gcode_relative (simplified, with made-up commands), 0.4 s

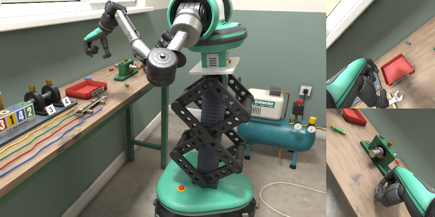R 380 -122 816, 6 2 -100, 90 42 6, 5, tips 15 32 124, 15 61 126, 6 44 68, -10 41 61, -21 40 55. L 418 308 975, 1 1 -100, -100 0 -1, 31, tips 16 -15 107, 16 -78 108, 6 -44 75, -10 -40 66, -22 -39 60. Base. Camera -217 1233 1227, 32 -86 -40, -94 -35 1

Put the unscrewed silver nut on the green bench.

T1 G91 G1 X0.0 Y0.0 Z0.0 A0.0 B0.0 C0.0 S7.8
T1 M100 (thumb) -0.9 -7.7 1.2
T1 M100 (index) -0.7 5.8 1.2
